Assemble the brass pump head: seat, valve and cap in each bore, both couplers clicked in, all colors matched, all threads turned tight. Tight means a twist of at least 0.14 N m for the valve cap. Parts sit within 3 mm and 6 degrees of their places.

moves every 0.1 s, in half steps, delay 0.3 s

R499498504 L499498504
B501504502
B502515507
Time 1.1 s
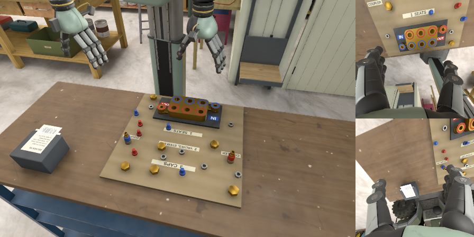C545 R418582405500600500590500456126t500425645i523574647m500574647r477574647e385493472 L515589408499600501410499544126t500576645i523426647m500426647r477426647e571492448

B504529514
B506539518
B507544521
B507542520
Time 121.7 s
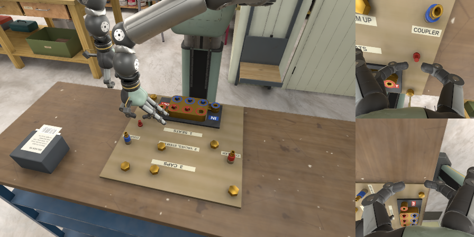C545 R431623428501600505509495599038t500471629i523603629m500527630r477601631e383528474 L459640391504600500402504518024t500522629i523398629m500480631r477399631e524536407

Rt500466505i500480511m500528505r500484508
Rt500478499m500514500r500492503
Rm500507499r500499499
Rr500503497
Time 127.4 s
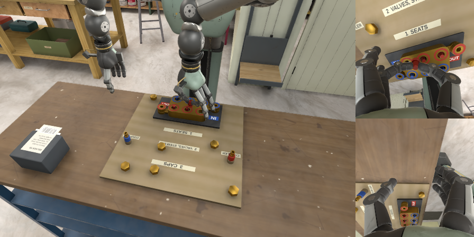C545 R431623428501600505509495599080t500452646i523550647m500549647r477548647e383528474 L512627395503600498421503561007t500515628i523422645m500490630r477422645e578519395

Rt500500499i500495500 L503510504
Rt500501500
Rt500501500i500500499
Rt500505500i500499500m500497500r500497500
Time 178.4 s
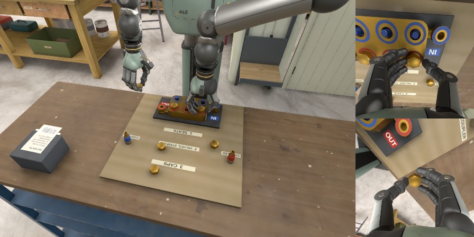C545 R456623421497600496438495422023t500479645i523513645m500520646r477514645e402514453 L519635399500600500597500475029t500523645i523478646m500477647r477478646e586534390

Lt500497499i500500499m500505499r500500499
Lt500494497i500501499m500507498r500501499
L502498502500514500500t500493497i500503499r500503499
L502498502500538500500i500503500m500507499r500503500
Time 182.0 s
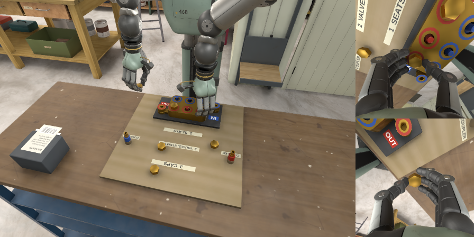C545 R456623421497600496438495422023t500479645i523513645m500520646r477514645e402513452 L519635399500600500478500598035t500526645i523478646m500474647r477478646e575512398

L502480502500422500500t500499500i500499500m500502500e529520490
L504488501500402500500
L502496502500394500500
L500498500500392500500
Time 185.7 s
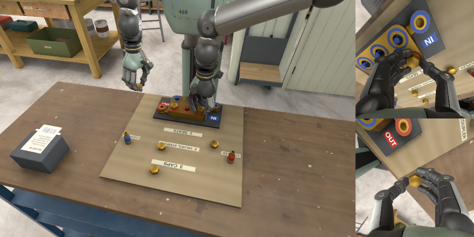C545 R456623421497600496438495422023t500480645i523512645m500520647r477513645e402513453 L519635398500600500545500411023t500517644i523486645m500477647r477486645e585530391

L503500504500610498500m500511497r500501500e491482504
L504500501500612500500m500510497
L504498501498610500500
L505498503498608500500e489476508
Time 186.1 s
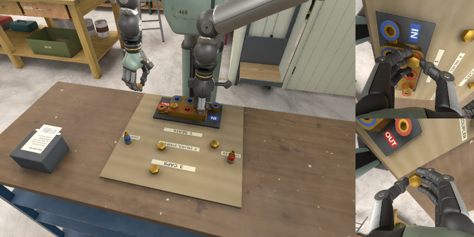C545 R456623421497600496438495422023t500480645i523512645m500520647r477513645e402514453 L518635398500600500465500406023t500518644i523487645m500478647r477487645e583526392

L504500501498610498500
L504498501498608498500
L504498501498608500500
L504500501498610500500e491480508
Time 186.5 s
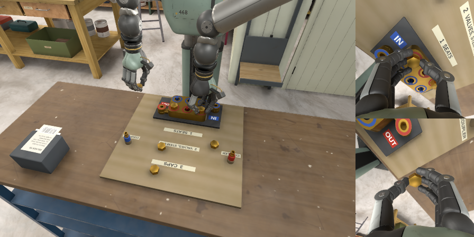C545 R456623421497600496438495422023t500480645i523512645m500520647r477513645e402514453 L518635399500600500408500462023t500518644i523487645m500478647r477487645e580521394

L506498501498610500500
L504498501498610500500
L504498501498610500500e485480509
L504498501498604500500
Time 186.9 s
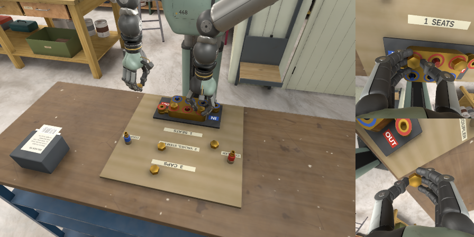C545 R456623421497600496438495422023t500480645i523512645m500520647r477513645e402514453 L518635399500600500409500541023t500519645i523487645m500479647r477487645e578517395

L504498499498598500500m500508498
L504498499500570500500t500496499m500504499
L504498497500532500500t500501500m500499500
Li500499500r500499500
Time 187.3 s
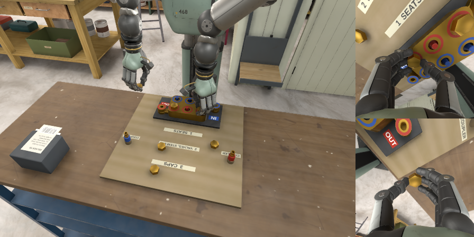C545 R456623421497600496438495422023t500480645i523512645m500520647r477513645e402513452 L519635399500600500464500593023t500519645i523487645m500479647r477487645e576513397

L504498497m500499500
Lt500500499i500498500m500499500r500498500
Lt500501500i500497500m500498500r500497500
Lt500504499i500493500m500495499r500493500
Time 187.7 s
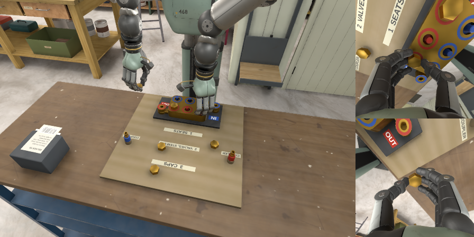C545 R456623421497600496438495422023t500480645i523512645m500520647r477513645e402513452 L519635399500600500478499598027t500522645i523486645m500478647r477487645e576513397

Lt500505500i500491501m500496500r500491501
Lt500505500m500498500r500492501
Lt500502500i500495501m500501500
L500492502500480500500
L502482502500446500500t500499500r500498500e507496503
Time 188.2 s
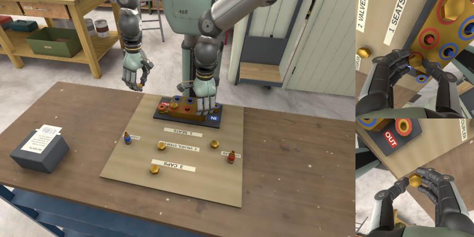C545 R456623421497600496438495422023t500480645i523512645m500520647r477513645e402513452 L519635399500600500478500598034t500526645i523480646m500474647r477480646e576513397

L502480502500418500500i500499500
L502488502500398500500
L502496502502388500500
L502498500502386500500e511520492
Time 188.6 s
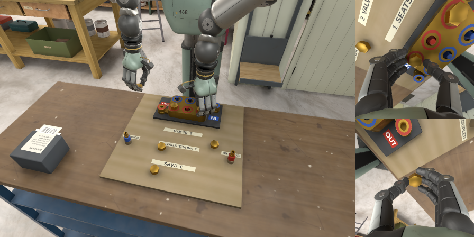C545 R456623421497600496438495422023t500480645i523512645m500520647r477513645e402513453 L519633398500600500453500588034t500527645i523476647m500475647r477476646e578512398

L502498502500384500500
L501498504500386500500
L501498504500386500500e508520490
L502500502502386500500
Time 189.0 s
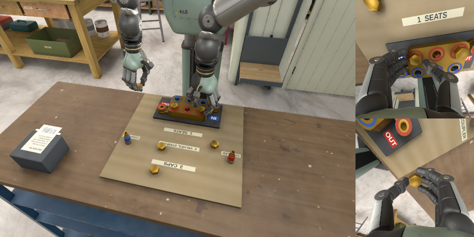C545 R456623421497600496438495422023t500480645i523512645m500520647r477513645e402514453 L519632398500600500403500524034t500526645i523476647m500475647r477475646e581517396

L502500502502386500500e506522491
L500500500500386500500
L500498500500386500500e507518493
L502498502500386502500
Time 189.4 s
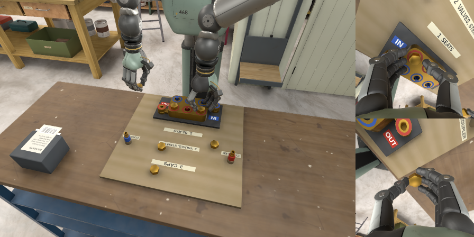C545 R456623421497600496438495422023t500480645i523512645m500520647r477513645e402514453 L519632399500600500418500442034t500526645i523476647m500475647r477475646e583521394

L503498504500384500500e507518495
L501500504502386500500
L500498502502384500500e505520493
L502498502500384500500
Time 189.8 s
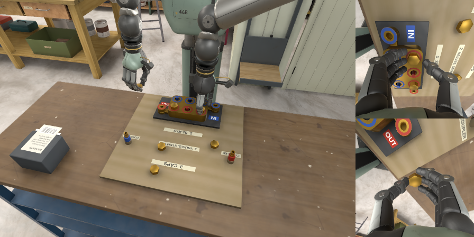C545 R456623421497600496438495422023t500480645i523512645m500520647r477513645e402514453 L519632398500600500490500401034t500526645i523476647m500475647r477475646e585525392

L502500502500386500500e505516495
L502500502500386500500
L500498502500386502500
L500498502502386502500e506516497
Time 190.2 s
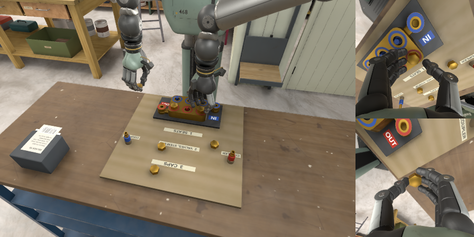C545 R456623421497600496438495422023t500480645i523512645m500520647r477513645e402513453 L519632398500600500569500428034t500526645i523476647m500475647r477475646e586529391

L500500502502386500500e496494501
L502498502500386500500e494488503
L500506502500396500500
L503518504500408500500
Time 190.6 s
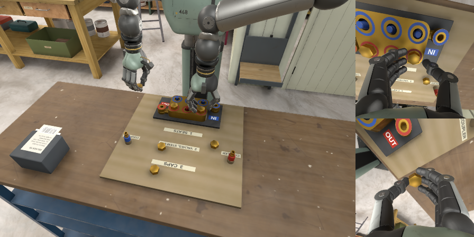C545 R456623421497600496438495422023t500480645i523512645m500520647r477513645e402514453 L519632398500600500600500506034t500526645i523476647m500475647r477475646e586531391

L502520502500436500500t500496500i500504500m500504500r500503500
L500510502500472502500t500495500i500505500m500505500r500504500
L500500502m500505500
Lt500495500i500505500m500505500r500504500
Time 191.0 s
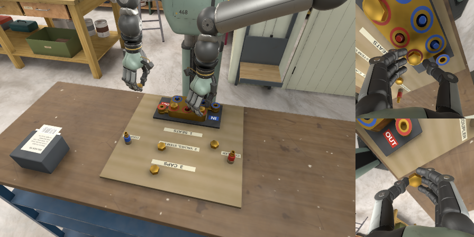C545 R456623421497600496438495422023t500480645i523512645m500520647r477513645e402514453 L519635399500600500570500571033t500526645i523476647m500475647r477475646e586535390

Lt500500501m500504500r500504500
Lt500501500m500501500r500504501
Lt500497499i500500499m500502499r500499500
Lt500493497i500501499m500504498r500500499
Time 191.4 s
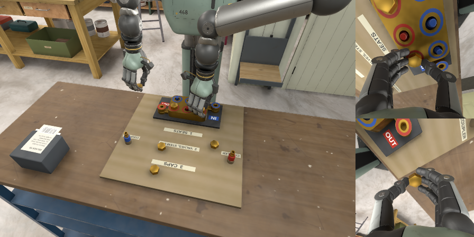C545 R456623421497600496438495422023t500480645i523512645m500520647r477513645e402514453 L519635399500600500566500575025t500522645i523481647m500480647r477480646e587535390

Lt500490497i500503499m500505498r500501499
hold
Lm500506499
Lr500502500
Lm500507498
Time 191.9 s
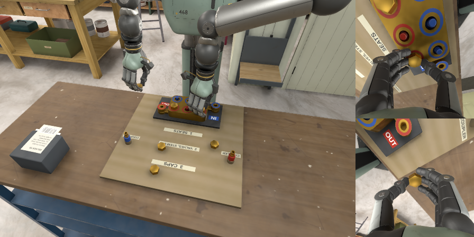C545 R456623421497600496438495422023t500480645i523512645m500520647r477513645e402514453 L519635399500600500566500575023t500521645i523484646m500480647r477482646e587535390

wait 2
L502498502500516500500t500488496i500502499m500509497r500502499e494490503
L502498502500542500500i500503499
L502498502498572498500t500487495i500503499m500510497r500503499
L502498502498596498500m500511497
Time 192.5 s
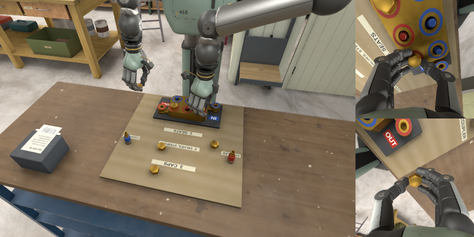C545 R456623421497600496438495422023t500480645i523512645m500520647r477513645e402514453 L519635399500600500567500574023t500520645i523486645m500480647r477484646e587534390

L502498502500610500500t500488496i500502500m500512497e493482503
L502498502500614500500t500489496m500513496
L502498502500614500500m500514496r500501500
L502498502500616498500m500515496e489484504
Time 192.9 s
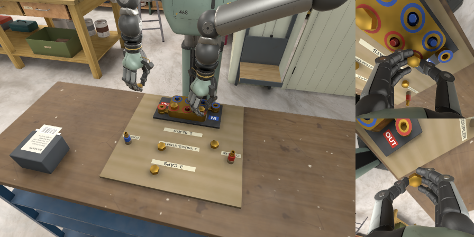C545 R456623421497600496438495422023t500480645i523512645m500520647r477513645e402514453 L519635398500600500597500524022t500518644i523488644m500478647r477487645e586531391

L502498502498616498500
L503498504498616498500m500513497e487478507
L505498503498614498500t500492497
L505498503500614498500m500512496r500499500e487478507
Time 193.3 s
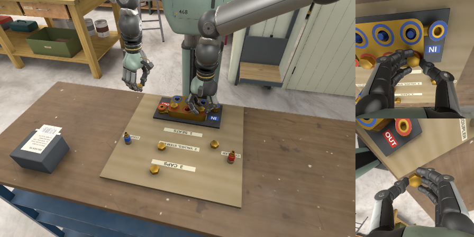C545 R456623421497600496438495422023t500480645i523512645m500520647r477513645e402513453 L519635398500600500582500442022t500517644i523489645m500478648r477488645e584527392

L505500503500614498500t500494498i500499500
L505500503498616500500m500513496
L505498503498616500500m500511497e487478509
L506498501498614498500t500492497m500514496
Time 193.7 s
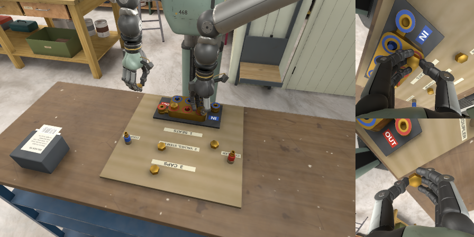C545 R456623421497600496438495422023t500480645i523512645m500520647r477513645e402514453 L518635398500600500510500401022t500517644i523490645m500477648r477487645e581523393

L506500501498614498500t500490497i500501500m500515496r500501500
L504500501498614500500e485480509
L504498501498616500500t500489496i500502500m500515496r500502500
L504498499498614500500
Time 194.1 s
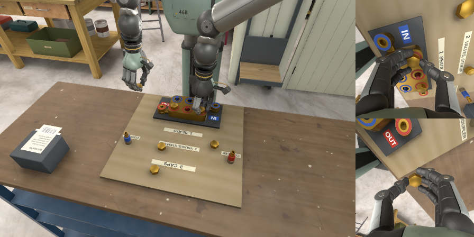C545 R456623421497600496438495422023t500480645i523512645m500520647r477513645e402514453 L518635398500600500431500428022t500518645i523489645m500478647r477487645e579519395

L504500499498614500500
L504500499498616500500e496498501
L504500499498606500500
L504500499498588500500
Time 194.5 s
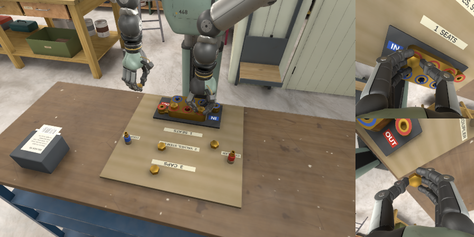C545 R456623421497600496438495422023t500480645i523512645m500520647r477513645e402514453 L518635399500600501400500504022t500518645i523490645m500478648r477488645e576514397

L504500499498572500500e502502500
L504498499498558500500e511516494
L504498499498548500500
L504500499500546500500
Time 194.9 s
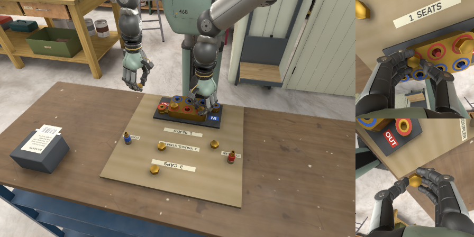C545 R456623421497600496438495422023t500480645i523512645m500520647r477513645e402514452 L519635399500600500429500570022t500518645i523490645m500479648r477489645e576514397

L502500500500546500500
L502498500498546500500
L502498500498538502500
L504500499500526502500i500501500m500516495
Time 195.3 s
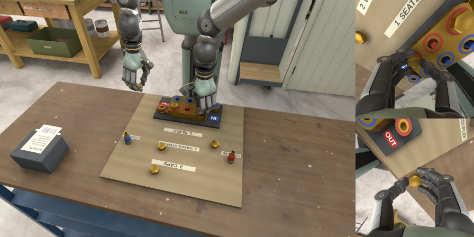C545 R456623421497600496438495422023t500480645i523512645m500520647r477513645e402514453 L519635400501600500460500591022t500518645i523490645m500479648r477489645e576514397

L504500499500518500500
L502498502500494500500m500514496
hold
Lm500516495
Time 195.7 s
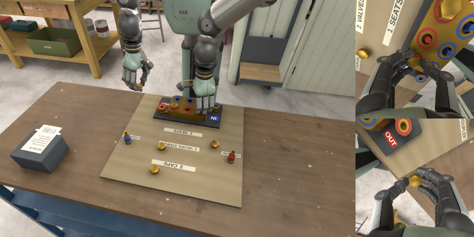C545 R456623421497600496438495422023t500480645i523512645m500520647r477513645e402514453 L519635399500600500483500599023t500519645i523491645m500478648r477489645e576513397

hold
hold
L502500500t500493498m500509498
Lt500499500m500501500
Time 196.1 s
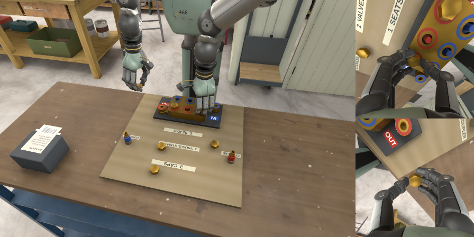C545 R456623421497600496438495422023t500480645i523512645m500520647r477513645e402514453 L519635399500600500479500598023t500519645i523491645m500478648r477489645e576513397

Lt500501500i500499500m500499500r500499500
Lm500499500
L502500500t500501500i500498500m500499500r500498500
Li500498500m500498500r500498500
Lt500504499i500495500m500494500r500495500
R504496501 L502496500500498500500t500505499i500490501m500494499r500492501
R518490501500496500500 L504484497500492500500t500505499i500489502r500492502
R538484497500492500500 L505472493498480500500t500502500m500500499
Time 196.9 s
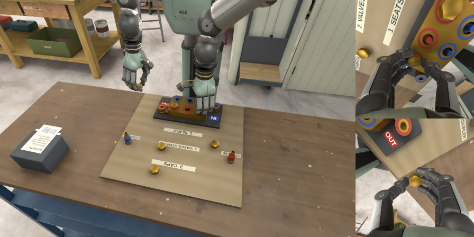C545 R456623421497600496438495422023t500480645i523512645m500520647r477513645e402514453 L519635399500600500479500598027t500522646i523489645m500477648r477487645e576513397

R566484493500488500500 L508476480498452500500i500495501m500503500r500496501
R588488489500482500500 L512490467500424500500t500499500m500504500
R601492487500480500500e584484439 L514498459500408500500m500504500e515518491
R603494484500480500500e589488444 L514500457500404498500e511518492
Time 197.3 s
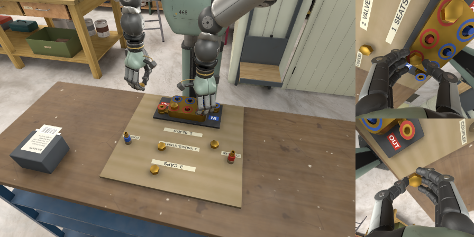C545 R461621420497600496441495419023t500480645i523512645m500520647r477513645e408511448 L519631398500600499467501595036t500526645i523479646m500473647r477479646e579512398

R603496486500480500500e588494448 L514500457500402498500e510522490
R600500491500480498500e585502453 L512502459500404498500e510524490
R600502491500478498500e588504459 L512502459500404498500e508524488
R600506489500478498500 L510504459500404498500
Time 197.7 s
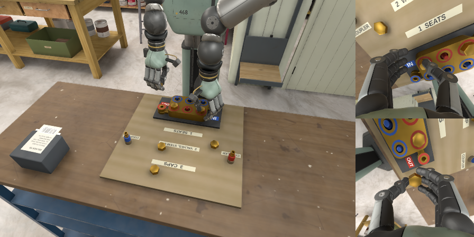C545 R483620417497600496454495412023t500480645i523512645m500520647r477513645e427509436 L522631388501600499415502553031t500525645i523478646m500477647r477477647e582516396

R599508487500480500500 L510504457500402498500
R595512488500482500500 L512504457500402498500
R582520490498484498500 L512506457502402498500
R562528494498486498500 L512508459502406500500t500501500i500497500m500498500r500498500
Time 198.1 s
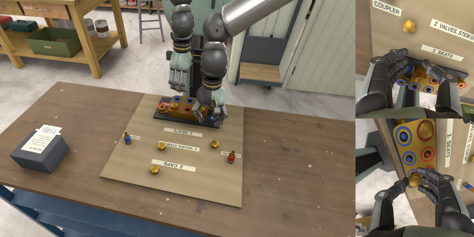C545 R505621414498600496468495405023t500480645i523512645m500520647r477513645e447510428 L524632379503600501402503483031t500525645i523478646m500477647r477477647e585522394

R534532497 L509510464500416500500t500503500i500495500m500496500r500496500e505524493
R510528500 L506510470500428498500i500496500e501522494
R496516503 L502516481502450498500t500503500e497524493
R494504503 L502520491500472500500
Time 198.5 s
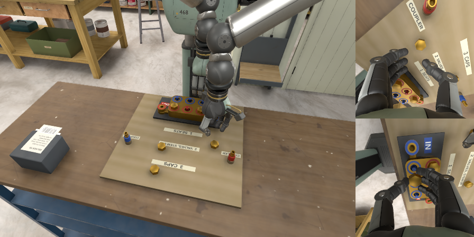C545 R521626411498600495479495402023t500480645i523512645m500520647r477513645e460515423 L527634369502600504437504422032t500525645i523476647m500476647r477476647e587528392

L502514498
L500504502500498500500
hold
R498498502
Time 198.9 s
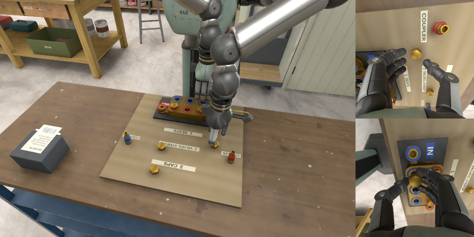C545 R521629411499600495479495402023t500480645i523512645m500520647r477513645e461517423 L528638365502600505466505406038t500528645i523473647m500473647r477473647e587532391

hold
hold
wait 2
R496498503 L496496503
hold
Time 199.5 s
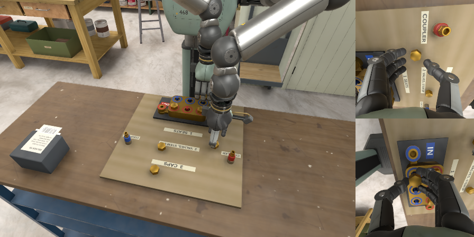C545 R521629411499600495479495402023t500480645i523512645m500520647r477513645e461517423 L528638365502600505466505406038t500529645i523473647m500473647r477473647e587532391

hold
hold
R498508502 L498512500498508500500
R498516502 L498526500498516500500
R498518502 L498530500500516500500
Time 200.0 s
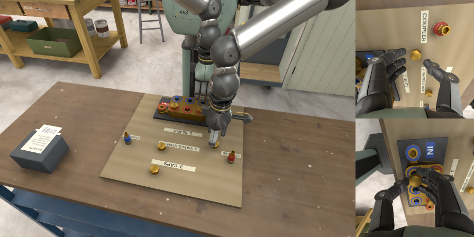C545 R521629411499600495479495402023t500480645i523512645m500520647r477513645e460516423 L528638365502600505466505406038t500529645i523473647m500473647r477473647e587532391

R498514502 L498524500500510500500
L498518502
L498510502
L498502502
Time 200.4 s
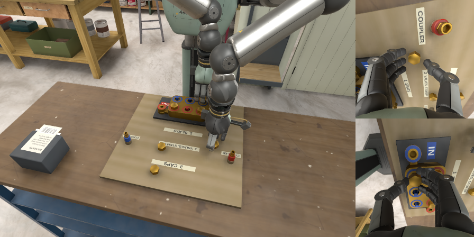C545 R521633411499600495479495402023t500480645i523512645m500520647r477513645e461519421 L528644364502600505456505410038t500529645i523473647m500473647r477473647e585535390

hold
hold
hold
hold
R499498504500526500500 L503498504500498498500
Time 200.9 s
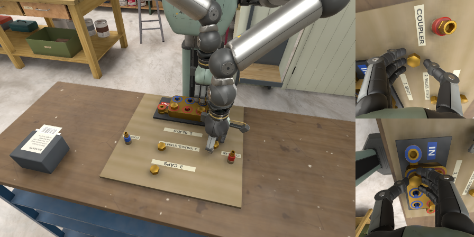C545 R521633411499600495479495402023t500480645i523512645m500520647r477513645e461519421 L527645365502600505456505410038t500529645i523473647m500473647r477473647e585536390

R501498506500554500500 L503498504500496498500t500498500i500502500m500502500r500502500
R501498504500582500500 L500498502500496500500t500495500i500505500m500506500r500505500
R500498502500602500500 Lt500491500i500509500
R500498502500614500500 Lt500495500i500505500m500506500r500505500
R500500502500616500500e496528491 Lt500495500i500505500m500506500r500505500
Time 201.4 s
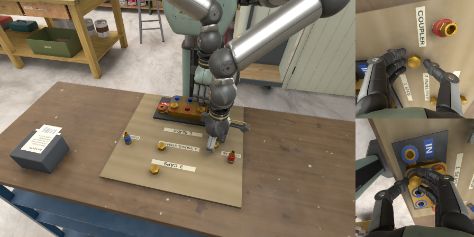C545 R521633411497600495454495412023t500480645i523512645m500520647r477513645e461522420 L528645365502600504458505409037t500528645i523474647m500474647r477474647e585536389

R500500500500614500500 Lt500496500i500504500r500505500
R500498500500614500500 Lt500499500i500501500m500501500r500500499
R498496500500614500500e486528492 Lt500495498i500501499m500502498r500500499
R498496500500614500500e489506498 Lt500492497i500502499m500504498r500501499
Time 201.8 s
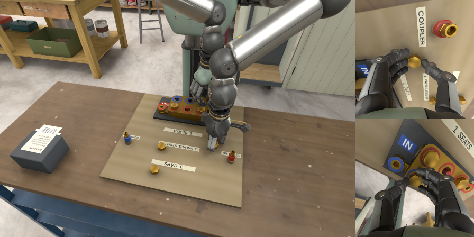C545 R521634411495600499403495476023t500480645i523512645m500520647r477513645e460528418 L528645365502600505458505409025t500522645i523481647m500480647r477480647e585536390

R498498500500614500500 L501498504m500505498
R496498501500614500500e490504500 Li500503499m500507498r500503499
R496498503500616500500e486500501 Lm500508498
R496496503500616502500 L498494502r500502500
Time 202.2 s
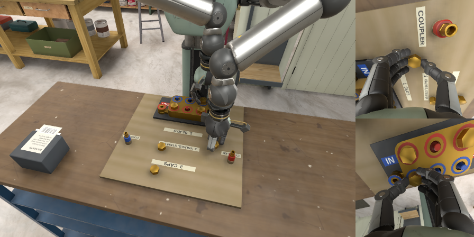C545 R521633411496600503418495557023t500480645i523512645m500520647r477513645e458532417 L528645364502600505458505409023t500520644i523483646m500479647r477481646e585536390

R496498503500614500500e479518498 L498476502500498500500
R494498503500616500500e482506501 L503452506500492500500
R495496505500614500500 L521430512500468500500
R497498505500614500500e477518498 L538418519500440500500
